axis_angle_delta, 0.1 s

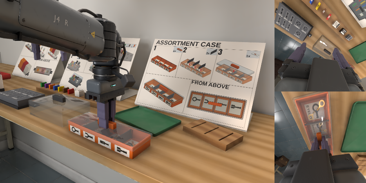R 292 -229 48, 0 0 -100, 98 -19 0, 13. L 419 100 193, 0 0 -100, 34 -94 0, 94. Base. Camera -142 -516 281, 88 40 -27, 42 -91 2

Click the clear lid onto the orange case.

right position: 0.0 0.0 0.6; rotation: -0.35 -0.39 -0.85 0.2; gripper: 0.0
left position: 0.0 0.0 0.1; rotation: 0.25 -0.83 -0.50 0.2
base: 0.0 0.0 0.0
